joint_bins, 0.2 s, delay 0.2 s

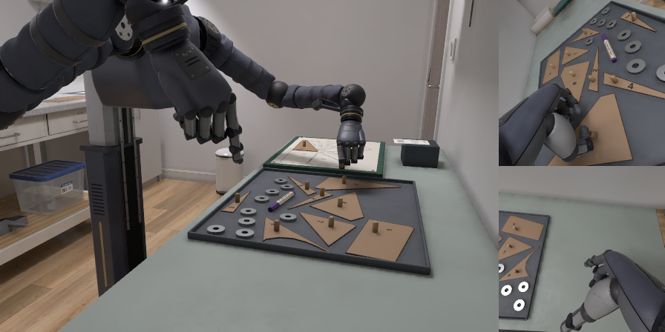R joints 10 68 19 100 84 -101 35, 426 -456 255, -26 48 -84, 88 -23 -41, 72, tips 15 -12 123, 15 106 124, 6 44 75, -10 40 66, -21 39 60. L joints 44 40 -47 86 85 -72 -55, 533 171 55, 0 -1 -100, -12 99 0, 12, tips 17 -28 106, 18 -65 108, 6 -44 74, -10 -40 66, -22 -39 60. Torso joints 714. Base. Camera 687 -977 363, -34 90 -26, 94 35 0

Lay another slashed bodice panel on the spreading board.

128 128 128 128 128 128 128 191 128 128 128 128 128 128 128 128 128 128 128 128 128 128 128 135 108 121 119 118 129 138 31 128 128 128 128 128 128 128 128 128 128 128 128 128 128 128 128 128 128 128
